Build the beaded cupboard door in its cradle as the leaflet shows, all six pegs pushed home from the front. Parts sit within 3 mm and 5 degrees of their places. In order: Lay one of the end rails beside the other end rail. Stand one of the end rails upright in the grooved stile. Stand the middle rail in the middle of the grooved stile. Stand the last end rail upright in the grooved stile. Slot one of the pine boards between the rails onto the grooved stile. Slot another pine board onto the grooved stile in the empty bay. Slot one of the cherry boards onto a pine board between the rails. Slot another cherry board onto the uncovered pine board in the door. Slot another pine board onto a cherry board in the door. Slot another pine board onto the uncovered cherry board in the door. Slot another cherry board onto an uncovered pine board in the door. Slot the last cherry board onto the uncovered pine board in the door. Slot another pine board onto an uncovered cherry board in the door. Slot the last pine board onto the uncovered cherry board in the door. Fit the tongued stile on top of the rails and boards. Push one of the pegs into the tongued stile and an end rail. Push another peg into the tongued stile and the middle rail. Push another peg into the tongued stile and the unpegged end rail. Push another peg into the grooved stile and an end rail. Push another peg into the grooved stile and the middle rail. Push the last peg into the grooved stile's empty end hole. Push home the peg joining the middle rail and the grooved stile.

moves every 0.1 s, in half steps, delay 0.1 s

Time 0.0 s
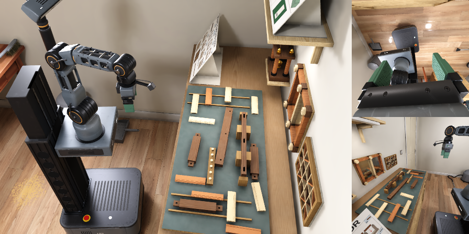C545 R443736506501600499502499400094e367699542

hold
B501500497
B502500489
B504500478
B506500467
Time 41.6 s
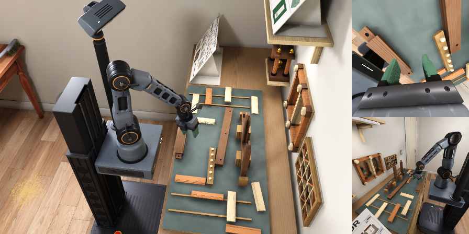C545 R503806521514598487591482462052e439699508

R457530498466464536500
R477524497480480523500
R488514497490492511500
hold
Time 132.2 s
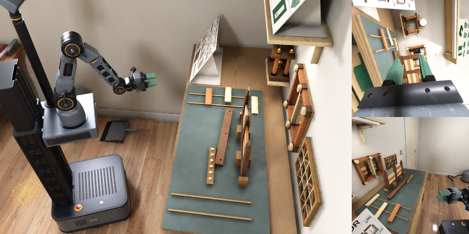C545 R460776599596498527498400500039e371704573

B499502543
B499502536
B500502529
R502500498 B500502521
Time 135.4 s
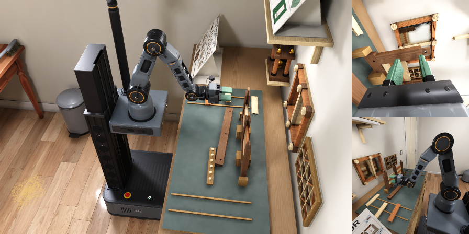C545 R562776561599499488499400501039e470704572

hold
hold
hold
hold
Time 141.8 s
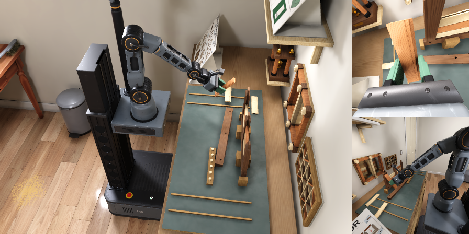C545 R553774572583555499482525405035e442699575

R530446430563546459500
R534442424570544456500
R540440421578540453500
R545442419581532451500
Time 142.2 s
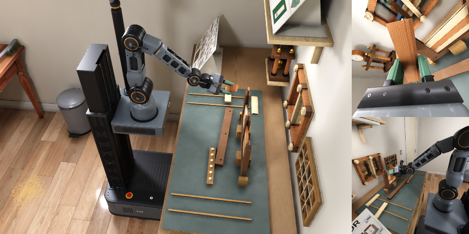C545 R561761555596528491473576441035e445699575

R550450419579524452500
R558468424571516458500
R560484437557508466500
R549500461535504480500
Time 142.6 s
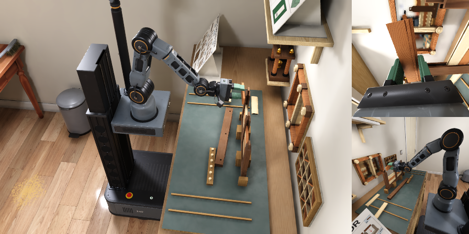C545 R573754539599502487497600492035e460701569

R531508482516502493500
R514506496505500498500
hold
hold
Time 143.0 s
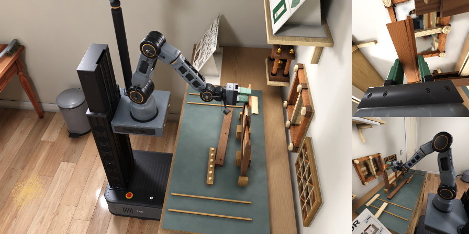C545 R577755536599499487501600500035e465703567

R500500500
hold
R500504500
R498506501
R498514501
R500522500
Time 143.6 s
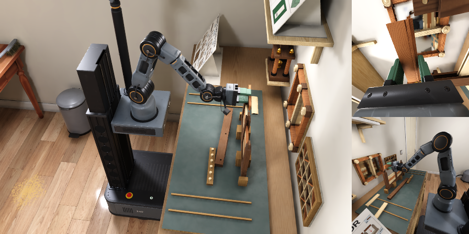C545 R577756536599499487501600499035e466703566

R500528500
R500528500
R500526500
R500520500
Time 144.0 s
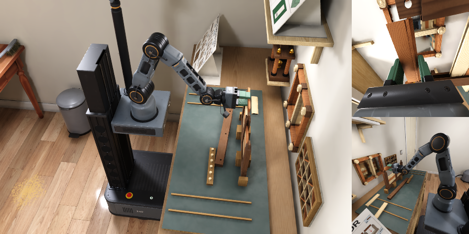C545 R577762536599499487501600499035e470704565

R500516500
R500514500
R500510500
R500506500
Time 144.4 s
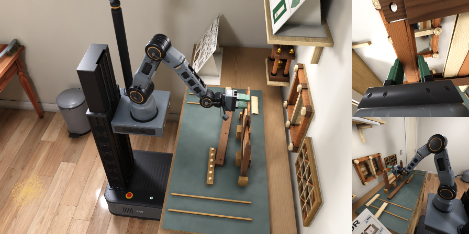C545 R577765536599499487500600499035e472705564

hold
R500502500
hold
hold
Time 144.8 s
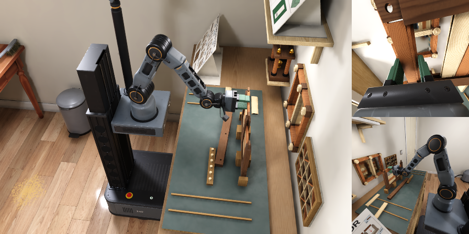C545 R577766536599499487500600499035e472705564

R500510500
R500524500
R500538500
R500544500
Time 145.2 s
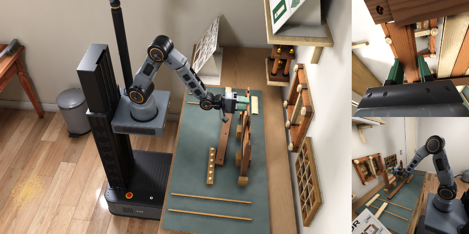C545 R577771536599499487501600499035e475707563

R500534500
R500520500499500498510
R500508500499500498504
R500502500
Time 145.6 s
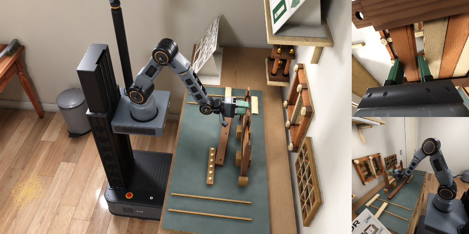C545 R577776536599499487501600499039e479709561

R494498501
R486504504501500502500
R472502510502500505500
R457504521504500509500
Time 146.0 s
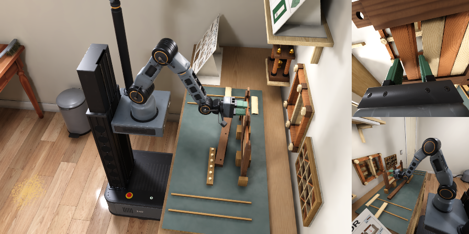C545 R574776537599500487500600500039e477708562

R452512545507496521500
R459520566512494532500
R471524578512492538500
R484526583512492543507
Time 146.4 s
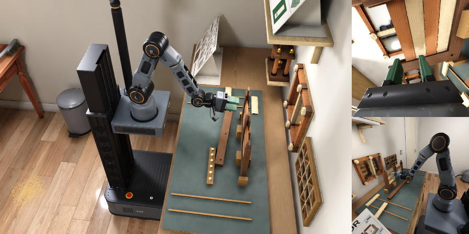C545 R565780551597522492478597507039e466702569

R493528584512492543500
R498528584512492543500
R499528583509492544500
R502528584507492545500
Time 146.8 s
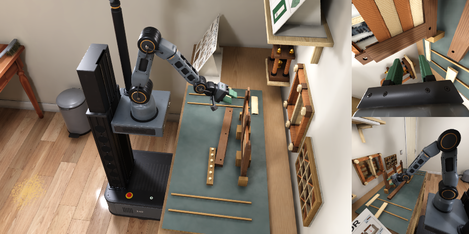C545 R564786569585553500447584512046e461701574

R502528584506494543500
R502530584504496544500
R502530584500496546500
R502532584499498546500
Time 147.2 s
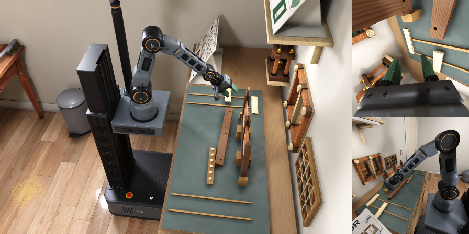C545 R565792585565575504425565513046e464702577

R502532580497500547500
R501532578494502546500
R502536575493502544500
R502540574491504545500
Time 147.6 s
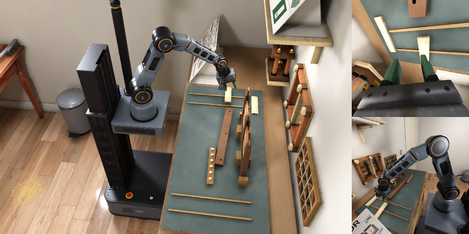C545 R566800605531595500406531512046e480709586

R501546567489504544500
R501550556488504538500
R500544539492502527500
R499534522495502518500
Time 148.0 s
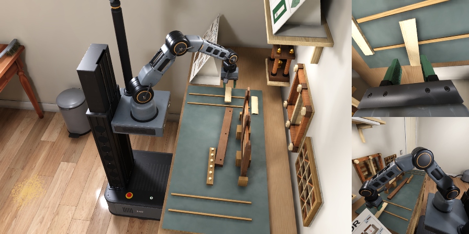C545 R566809617505600492401506513046e492719594

R500518509
hold
R499500498
hold
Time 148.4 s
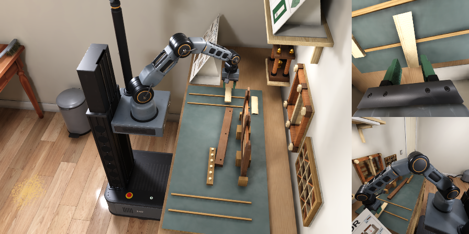C545 R566813619500600490401501514046e496724596

R500502500
R500508500
R500516500
R500528500
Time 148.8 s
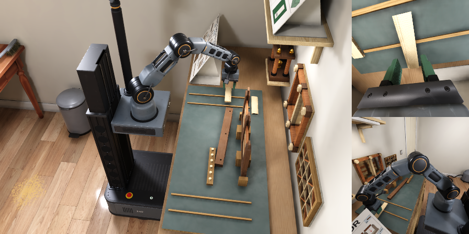C545 R566815619500600490401501514046e497724597

R499538498
R499536498
R500530500
R500520500
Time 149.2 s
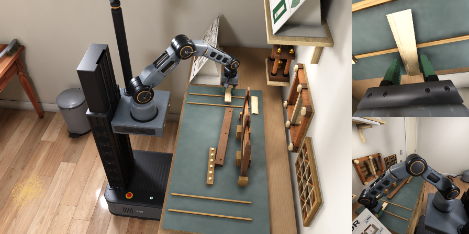C545 R566822619500600490401501514046e499727598

R500512500500500500481
hold
hold
R500500500
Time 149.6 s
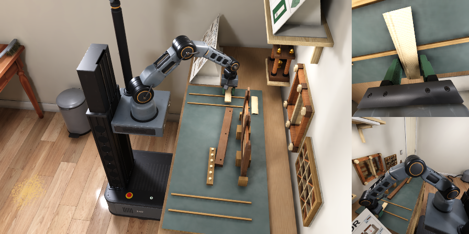C545 R566824619500600490401501514036e500728598

hold
hold
R500498500
R500492500
R499480498
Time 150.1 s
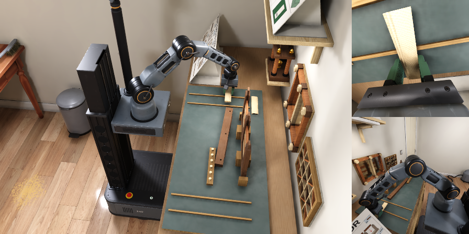C545 R566824619500600490401501514035e499728598

R499456494
R501434487502502495490
R499412468504506489500
R497400449504506485500
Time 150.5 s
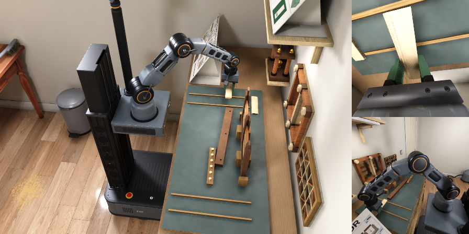C545 R566809616504600492401505516035e493720594

R499400433504492479500
R500406426501472473500
R500418426492446466500
R502430429482426460500
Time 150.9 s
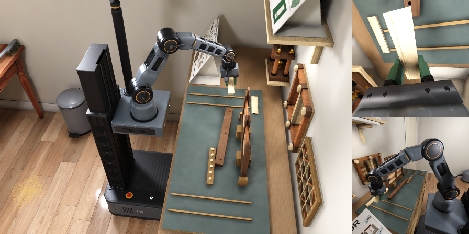C545 R566789600526597495403525494035e477707584

R502440436473418457500
R503444437464418457500
R502446436455422457500
R502448436448426457500
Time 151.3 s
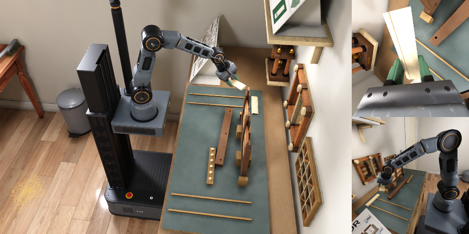C545 R566776585558581498439542433035e460701577

R502452436442434462500
R503454437438444464500
R504456435432448464500
R504454429425452463500
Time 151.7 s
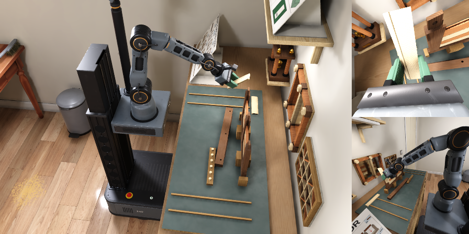C545 R566765571580559496487511402035e450699575

R501460432427460469500
R500468441434472474500
R502470445438478477500
R505470437429478477500
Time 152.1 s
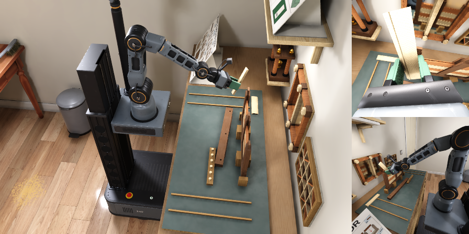C545 R567757558592537492508460409035e446699575

R505470426413478477500
R509472420404484476500
R512478418403488477500
R524492420409492481500
